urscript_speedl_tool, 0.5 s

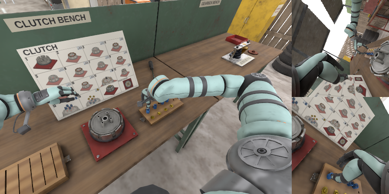R 22 453 400, -1 100 -1, -32 0 95, 28, tips 13 19 105, 20 60 105, 5 60 105. L -260 355 337, 42 70 58, -71 65 -27, 5, tips 13 -27 105, 13 -52 106, 6 -37 62. Base. Head -29 41. Camera 550, 3 71 70, 100 -5 0

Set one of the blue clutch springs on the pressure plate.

speedl(in_tool([-0.024, 0.005, 0.057, -0.01, -0.02, 0.06]), a=5) # right
rq_move(166) # right
set_thumb([0.000, 0.000, 0.000]) # right
set_index([0.000, 0.000, 0.000]) # right
set_middle([0.000, 0.000, 0.000]) # right
speedl(in_tool([0.000, 0.000, 0.000, 0.00, 0.00, 0.00]), a=5) # left
rq_move(239) # left
set_thumb([0.000, 0.000, 0.000]) # left
set_index([0.000, 0.000, 0.000]) # left
set_middle([0.000, 0.000, 0.000]) # left
set_base([0.000, 0.000, 0.000])
set_head([0.00, 0.00])
